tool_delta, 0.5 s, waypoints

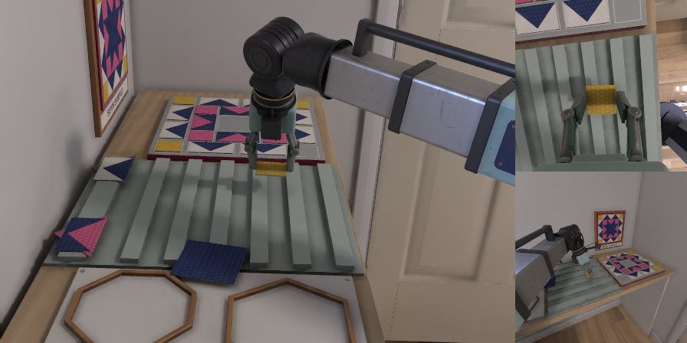R 39 439 945, 3 94 34, 100 0 -8, 50. Base. Camera 510, 2 44 90, 100 -4 0

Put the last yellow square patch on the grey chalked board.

R622544555502501493497 B500500500
